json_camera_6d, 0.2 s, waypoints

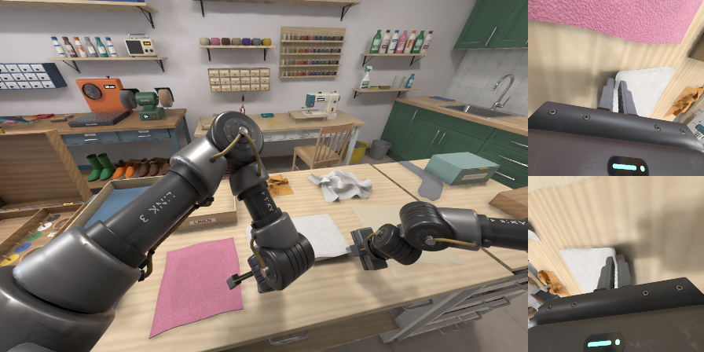R 302 261 610, -9 47 88, 16 88 -45, 7. L -9 293 564, -9 47 88, -16 -88 45, 10. Base. Camera 1447, 0 -82 -57
{"right": {"position": [0.302, 0.261, 0.610], "rotation": [0.984, -0.101, 0.149, 0.158, 0.879, -0.450], "gripper": 0.007}, "left": {"position": [-0.009, 0.293, 0.564], "rotation": [-0.984, 0.098, -0.152, -0.157, -0.879, 0.450], "gripper": 0.010}, "base": [0.000, 0.000, 0.000]}

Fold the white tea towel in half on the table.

{"right": {"position": [0.302, 0.257, 0.605], "rotation": [0.984, -0.100, 0.151, 0.159, 0.876, -0.456], "gripper": 0.032}, "left": {"position": [-0.008, 0.289, 0.560], "rotation": [-0.984, 0.096, -0.153, -0.157, -0.873, 0.462], "gripper": 0.031}, "base": [0.000, 0.000, 0.000]}
